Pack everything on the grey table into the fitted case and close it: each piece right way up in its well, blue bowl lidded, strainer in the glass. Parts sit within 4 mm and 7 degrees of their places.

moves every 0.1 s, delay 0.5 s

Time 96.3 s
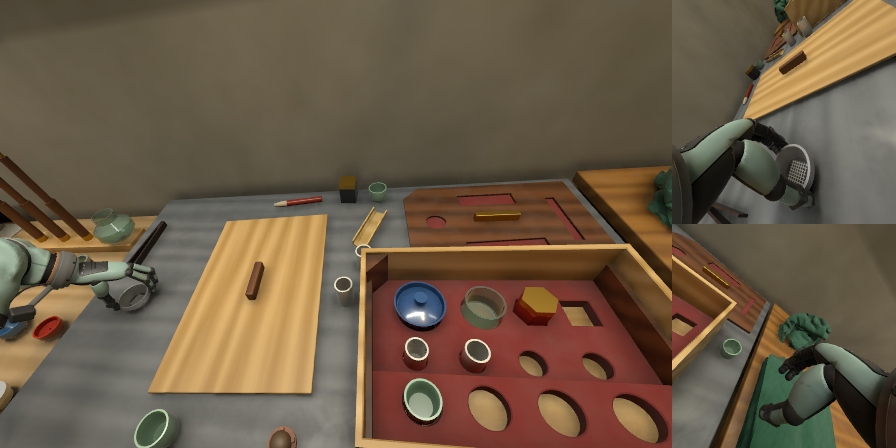C544 R621575275500600500541500591046t513510604i518569605m503569605e624537180 L381613329500600500418500442054t513499605i518433605m504431605e373586249 E525528

L553483492500513499500
L557484491500514499500
L557484491500514499500
L557484491500514499500e503492525
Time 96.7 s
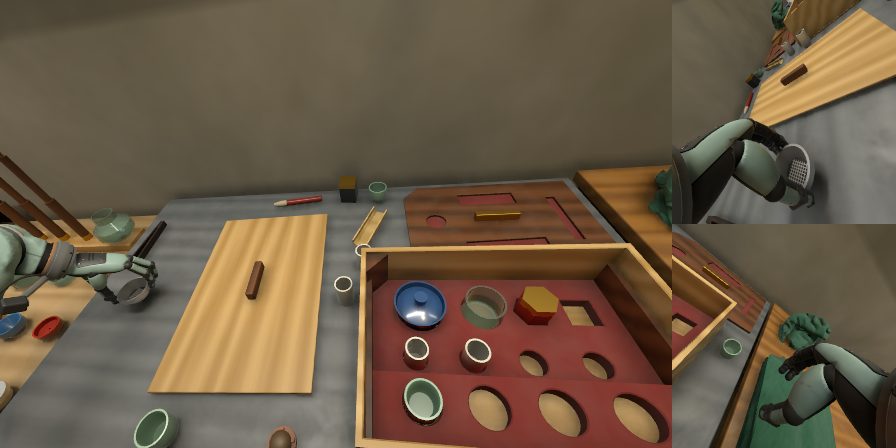C544 R621575275500600500541500591046t513510604i518569605m503569605e624537180 L392604328499600500413499450054t513499605i518434605m504432605e371582249 E525528

L557484491500515499500e505491530
L558484491500515499500e506487533
L557484491499514499500e508484536
L557484491499514499500
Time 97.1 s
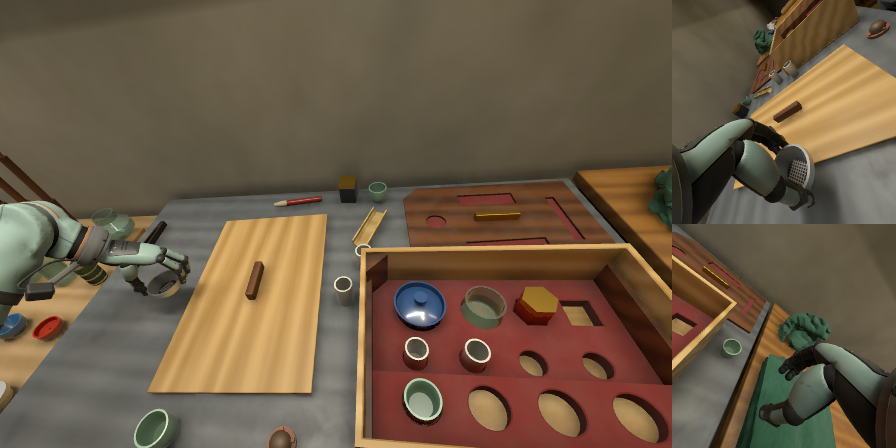C544 R621575275500600500541500591046t513510604i518569605m503569605e623537180 L417598324499600500405499470054t513499605i518434605m504432605e370578254 E525528

L556484491500514498500
L552485491501513498500
L547486492500511499500e520482537
L541487493500510499500
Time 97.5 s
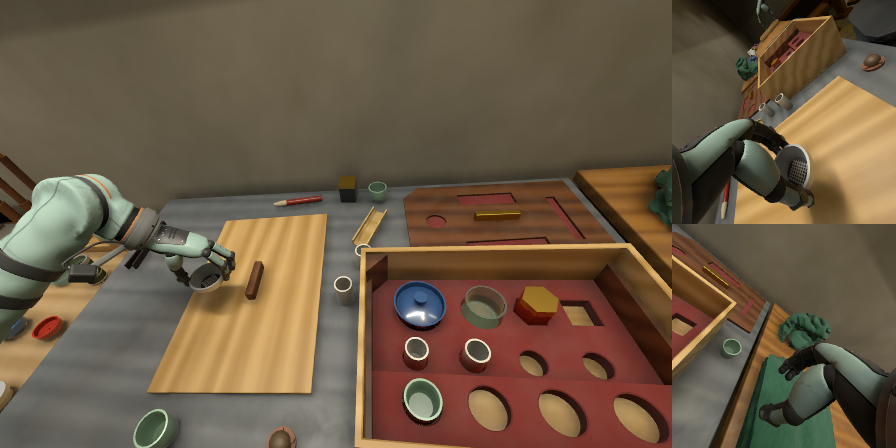C544 R621575275500600500541500591046t513510604i518569605m503569605e623537180 L439592321499600500401499489054t513499605i518434605m504432605e373572268 E525528

L537488494500510498500
L538488494500509498500
L541488494501510498500
L547488493500512498500
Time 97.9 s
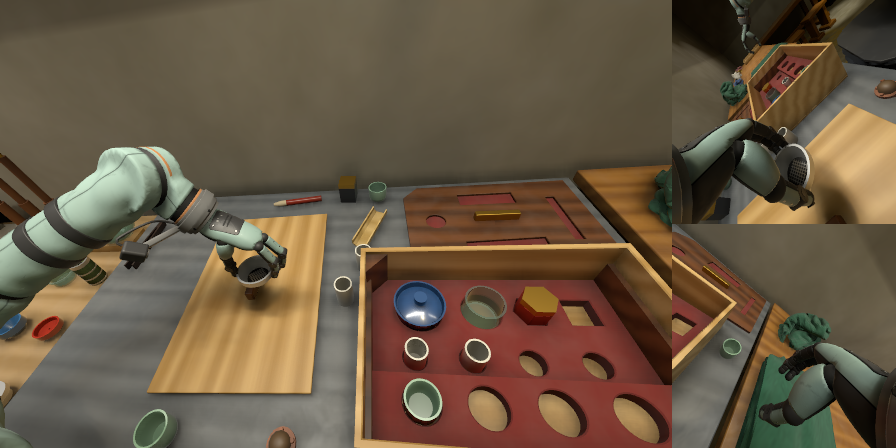C544 R621575274500600500541500591046t513510604i518569605m503569605e623536180 L464586317498600499401498510054t513499605i518434605m504432605e380561286 E525528

L553490492500513499500e556514538
L557493492500513499500e562514534
L558498491500514499500e564512527
L558505490501514499500e564513520
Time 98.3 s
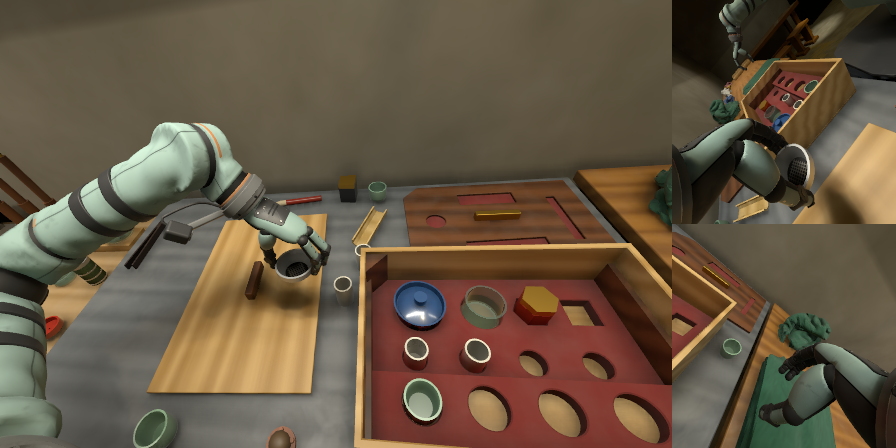C544 R621575274500600500541500591046t513510604i518569605m503569605e623536179 L479582315499600500403499523054t513499605i518434605m504432605e392560300 E525528

L557511490501514498500e563515512
L556515491501514498500e562515506
L555517491501514499500e561513500
L551518491501513499500
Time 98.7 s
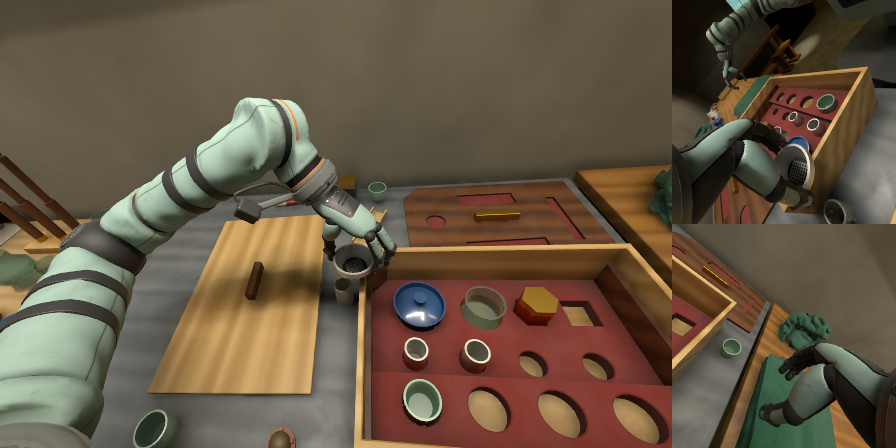C544 R621575274500600500541500591046t513510604i518569605m503569605e623536179 L504580312499600499410500543054t513499605i518434605m504432605e418565315 E525528

L545518492501511499500
L532517494501507498500
L518515497501504498500
L507508498
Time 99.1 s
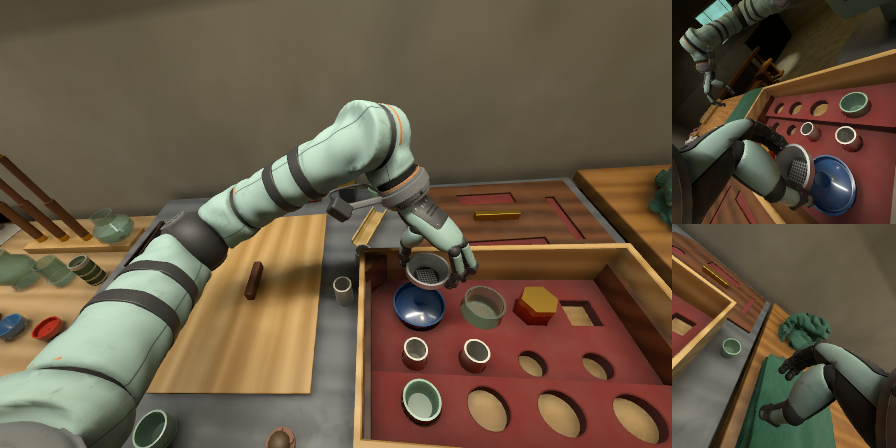C544 R620575274500600500541500591046t513510604i518569605m503569605e623536179 L531588308499600499423500563054t513499605i518434605m504432605e445570318 E525528

hold
L499499499
hold
hold
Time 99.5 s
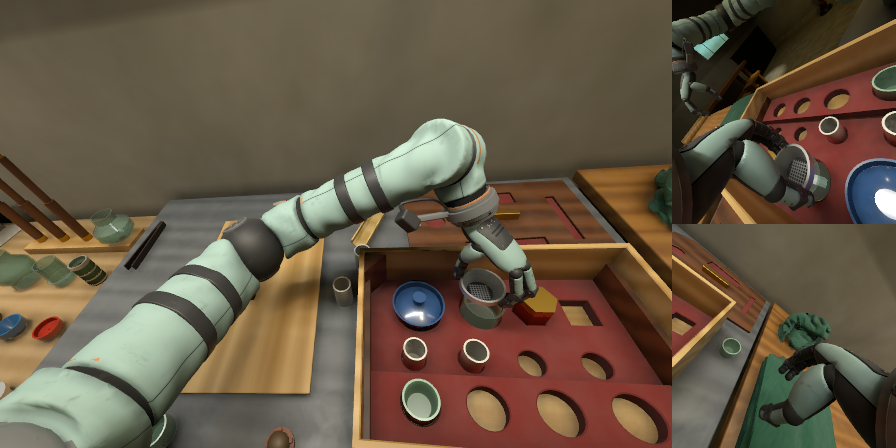C544 R620575274500600500541500591046t513510604i518569605m503569605e622536179 L543595307500600499429500571054t513499605i518434605m504432605e460574315 E525528

hold
L498498500
L497497500t502487501i498510499
hold
hold
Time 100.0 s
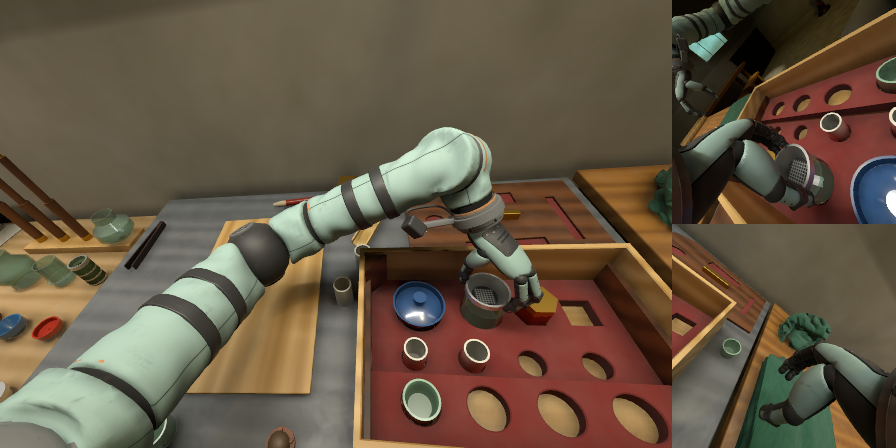C544 R620575274500600500541500591046t513510604i518569605m503569605e623536179 L544596306500600500429500571054t513499605i518434605m504432605e461574315 E525528

hold
L501501499501500499500
L502504499501500498500t499488500i500511498m501502499
L501505500501500498500
L500506500501500498500
